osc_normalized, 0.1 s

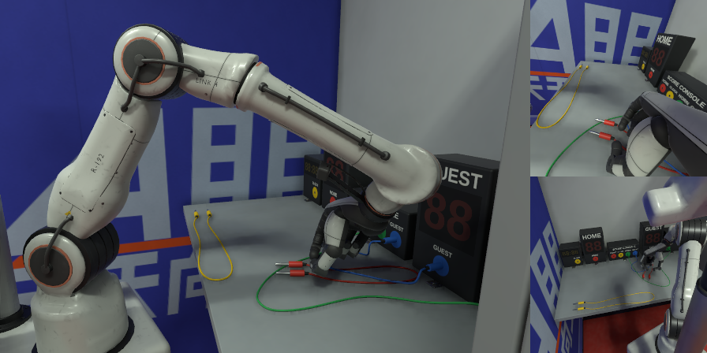R 462 -187 30, -32 29 -90, 67 74 0, 12, tips 24 43 154, 24 91 157, 9 61 105, -14 57 94, -30 56 84. Base. Camera -2 -652 363, 58 79 -22, 80 -59 0

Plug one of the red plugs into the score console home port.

[-0.017, 0.024, -0.014, 0.001, -0.002, 0.014, 0.82, 0.000, 0.000, 0.000, 0.000, 0.000, 0.000, 0.000, 0.000, 0.000, 0.000, 0.000, 0.000, 0.000, 0.000, 0.000, 0.000, 0.000, 0.000]
